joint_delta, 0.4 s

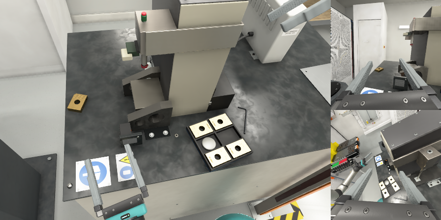R joints 74 18 -43 100 -88 82 16, 397 110 370, 3 79 -62, 87 -32 -37, 80. L joints -29 6 55 101 -44 43 -98, 270 488 139, 97 18 19, 15 -98 14, 80. Torso joints 401. Camera 55 441 623, 54 -18 -82, -22 -97 7

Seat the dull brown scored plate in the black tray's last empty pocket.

L562612371509403158610500
